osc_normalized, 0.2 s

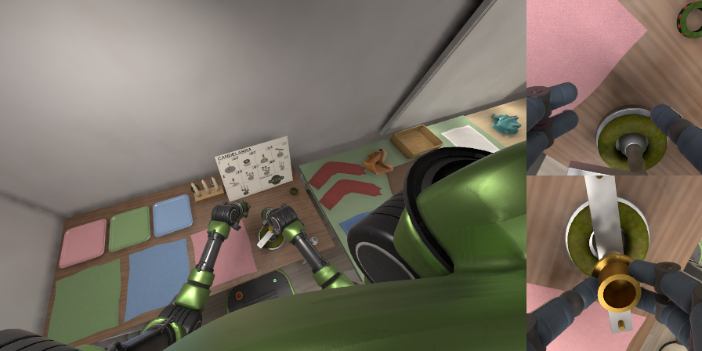R 339 -160 178, -6 -7 -100, -90 -43 8, 20, tips 0 -18 145, 12 19 147, -12 19 146. L 425 -33 167, 0 0 -100, 60 -80 0, 55, tips 0 37 145, 12 -36 146, -12 -35 146. Base. Head -20 58. Camera 96 -26 1073, 50 -18 -85, -34 -94 0

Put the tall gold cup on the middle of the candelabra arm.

[0.000, -0.006, 0.006, 0.000, 0.000, 0.000, 0.67, 0.000, -0.121, 0.040, 0.000, 0.125, 0.044, 0.000, 0.106, 0.037, 0.000, 0.000, 0.000, 0.000, 0.000, 0.000, 0.12, 0.000, 0.000, 0.000, 0.000, 0.000, 0.000, 0.000, 0.000, 0.000, 0.000, 0.000, 0.000, 0.000, 0.000]
